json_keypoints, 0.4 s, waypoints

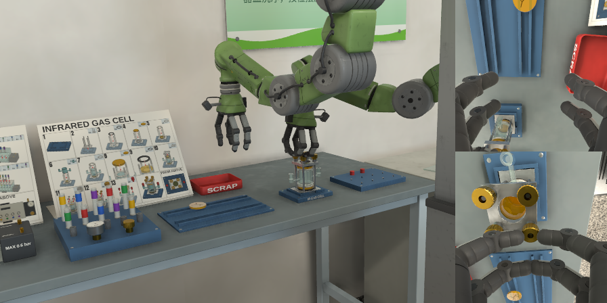R 465 68 131, 1 14 -99, -100 6 0, 12, tips 18 -14 131, 18 14 131, -18 5 130, -18 -6 130. L 561 232 180, 0 0 -100, 100 -1 0, 74, tips 19 45 146, 18 -45 147, -18 -45 146, -18 45 146. Base. Camera -702 881 467, 87 -44 -21, -46 -89 -5
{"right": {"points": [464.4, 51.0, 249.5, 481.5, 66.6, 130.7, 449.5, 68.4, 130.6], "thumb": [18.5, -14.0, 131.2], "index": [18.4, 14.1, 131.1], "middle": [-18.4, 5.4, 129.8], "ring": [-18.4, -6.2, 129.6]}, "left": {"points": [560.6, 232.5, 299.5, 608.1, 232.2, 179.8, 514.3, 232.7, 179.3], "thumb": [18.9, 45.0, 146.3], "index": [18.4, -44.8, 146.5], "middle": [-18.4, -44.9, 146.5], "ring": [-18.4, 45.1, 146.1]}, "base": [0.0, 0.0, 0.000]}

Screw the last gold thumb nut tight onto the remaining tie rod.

{"right": {"points": [466.6, 50.0, 247.8, 485.3, 49.8, 128.9, 475.3, 67.0, 128.9], "thumb": [18.5, -5.1, 126.1], "index": [18.4, -0.9, 123.9], "middle": [-18.4, -5.3, 123.6], "ring": [-18.4, 4.0, 123.4]}, "left": {"points": [562.1, 232.9, 299.3, 608.6, 233.0, 179.1, 514.6, 232.4, 179.5], "thumb": [18.9, 45.1, 146.3], "index": [18.4, -45.2, 146.5], "middle": [-18.4, -45.3, 146.5], "ring": [-18.4, 45.7, 146.1]}, "base": [0.5, 0.1, 0.000]}
